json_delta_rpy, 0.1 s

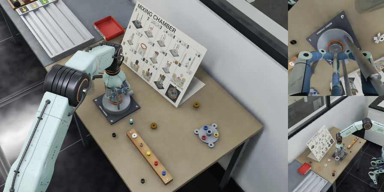R 562 235 80, 0 0 -100, 97 22 0, 12, tips 0 -16 132, 12 6 133, -11 6 132. Base. Camera -10 -431 1235, 45 39 -81, 65 -76 -1

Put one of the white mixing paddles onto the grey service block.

{"arm": {"position": {"x": -0.1, "y": -0.2, "z": -7.4}, "grip": 0.00}}
